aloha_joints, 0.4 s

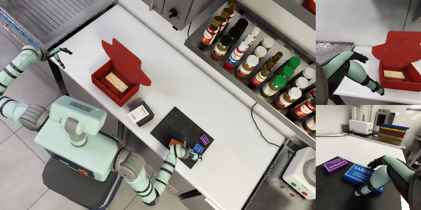R joints -15 31 9 107 9 -85 144, 336 -557 27, 58 -18 -80, -23 -97 6, 74, tips 13 -4 105, 17 82 106, 3 82 105. L joints -6 68 20 120 108 -66 63, 404 341 291, 12 -70 -70, -99 -17 0, 81, tips 13 10 103, 18 -89 104, 3 -90 105. Torso joints 355. Base. Camera -206 -268 1575, 42 3 -91, 40 -90 16
[-0.097, 1.195, 0.354, 2.095, 1.878, -1.157, 1.098, 1.00, 0.013, 0.010, 0.103, 0.018, -0.089, 0.104, 0.003, -0.090, 0.105, -0.255, 0.546, 0.156, 1.868, 0.154, -1.475, 2.508, 0.92, 0.013, -0.004, 0.105, 0.017, 0.082, 0.106, 0.003, 0.082, 0.105, 0.355, 0.000, 0.000, 0.000]

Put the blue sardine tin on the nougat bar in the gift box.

[-0.097, 1.196, 0.354, 2.095, 1.878, -1.157, 1.098, 1.00, 0.013, 0.010, 0.103, 0.018, -0.089, 0.104, 0.003, -0.089, 0.105, -0.256, 0.544, 0.155, 1.866, 0.152, -1.472, 2.509, 0.78, 0.013, 0.004, 0.105, 0.017, 0.075, 0.106, 0.003, 0.074, 0.105, 0.355, 0.000, 0.000, 0.000]
